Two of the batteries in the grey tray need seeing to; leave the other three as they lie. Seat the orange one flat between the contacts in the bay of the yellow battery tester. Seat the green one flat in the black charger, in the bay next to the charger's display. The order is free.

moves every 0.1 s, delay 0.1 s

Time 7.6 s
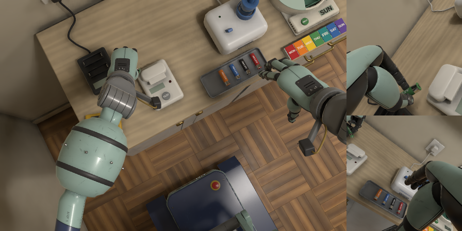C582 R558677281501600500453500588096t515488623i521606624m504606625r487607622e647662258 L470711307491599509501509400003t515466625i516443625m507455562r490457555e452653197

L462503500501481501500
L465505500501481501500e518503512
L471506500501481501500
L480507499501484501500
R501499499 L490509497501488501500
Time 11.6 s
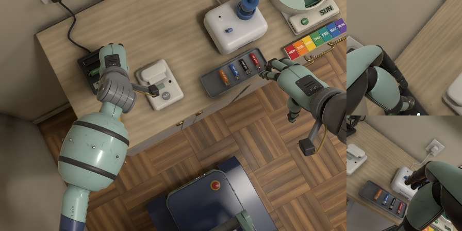C582 R558677281501600500453500588096t515488623i521606624m504606625r487607622e647661258 L467711310487599508513510401009t515470625i515436626m506457573r490460566e455652200

L544498494499519501500e515503510
L545499494499519501500e518506512
L545498495499519501500e520505513
L545499494499519501500
L544499494499519501500
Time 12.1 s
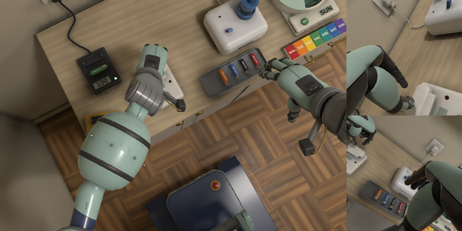C582 R558677281501600500453500588096t515488623i521606624m504606625r487607622e647661258 L491711308488599511477508403009t515470625i515436626m507457574r490460566e459652202

L544499494499519501500
L545499494499519501500
L545499494500519502500
L544500494500519502500
L543504494500519501500
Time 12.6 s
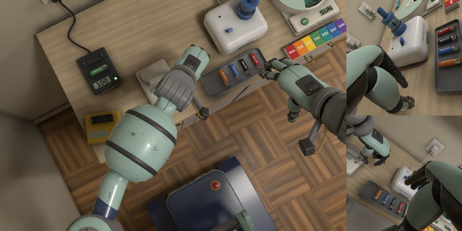C582 R558677281501600500453500588096t515488623i521606624m504606625r487607622e647662258 L516711306489598514443505418009t515470625i515436626m507457574r490460566e468654207

L542508493500519501500
L536512494501518502500
L529515495501518502500
L518516495501516501500
L508515495501513501500
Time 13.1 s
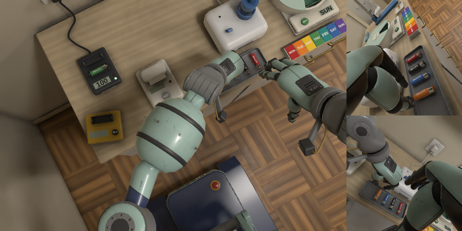C582 R558677281501600500453500588096t515488623i521606624m504606625r487607622e647662258 L537717305492598517418503443009t515470625i515436626m507457574r490460566e482660212

L502508496501508501500
L501501496
hold
hold
hold
hold
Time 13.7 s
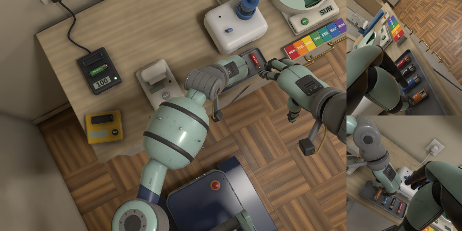C582 R558677281501600500453500588096t515488623i521606624m504606625r487607622e647662258 L539722305493598519411503455009t515470625i515436626m507457574r490460566e487663212

L499498497
hold
L500497497
hold
hold
L500498496
